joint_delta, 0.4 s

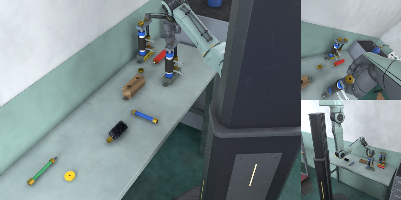R joints -37 -3 119 -24 -88 38, 476 210 224, -1 0 -100, 99 -11 -1, 29, tips 18 30 148, 32 78 150, 7 79 150, -14 51 67. Torso joints 831. Base. Camera -737 289 952, 75 1 -66, -1 -100 -3

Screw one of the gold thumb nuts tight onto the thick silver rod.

R609478521730586142501t501501500i500502500m500502500r500497510 B500500500
